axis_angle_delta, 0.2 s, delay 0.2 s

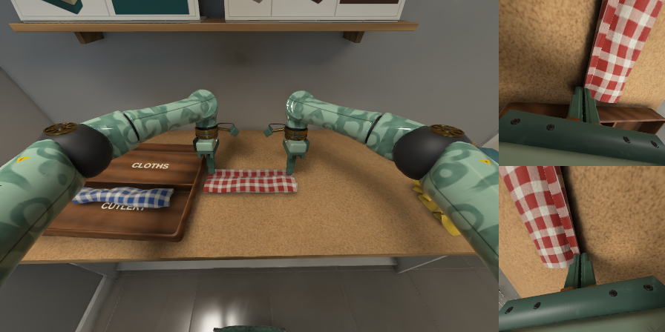R 588 -139 841, -27 1 -96, 96 -1 -27, 2. L 588 130 844, -28 0 -96, -96 0 28, 2. Base. Head 0 46. Camera 194 0 1266, 70 0 -72, 0 -100 0

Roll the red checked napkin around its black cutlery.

right position: 0.0 0.0 0.0; rotation: 0.64 0.50 -0.58 0.1; gripper: 1.4
left position: 0.0 0.0 0.0; rotation: 0.65 -0.75 -0.11 0.1; gripper: 1.4
base: 0.0 0.0 0.0
